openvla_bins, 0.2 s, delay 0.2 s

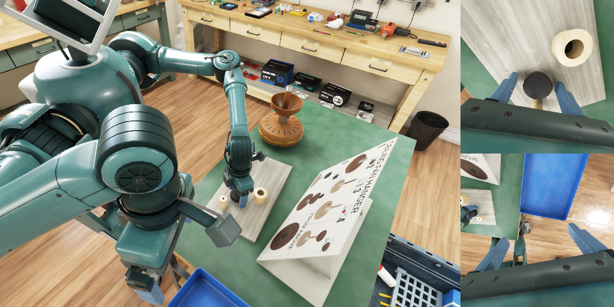R -84 143 370, -2 70 71, -20 69 -69, 110. L 23 136 835, -3 71 70, 39 65 -65, 70. Base. Camera 717, 2 -70 -71

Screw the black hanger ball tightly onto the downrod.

128 128 128 128 128 128 255 128 128 128 128 128 128 74 128 128 128
